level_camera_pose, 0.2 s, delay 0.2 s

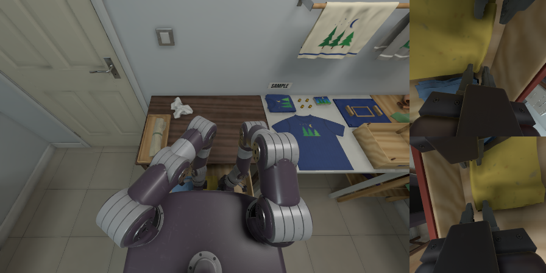R 71 936 214, -47 83 -30, 0 34 94, 22. L -38 943 212, -4 94 -34, 0 -34 -94, 22. Base. Head 0 57. Camera 1632, 0 84 54, 100 0 0
R518734303453583470500534594022 L491736303496594466500466406022 B500500500 E500500

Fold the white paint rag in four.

R518733301453583470500534594022 L491735301496594465500465406022
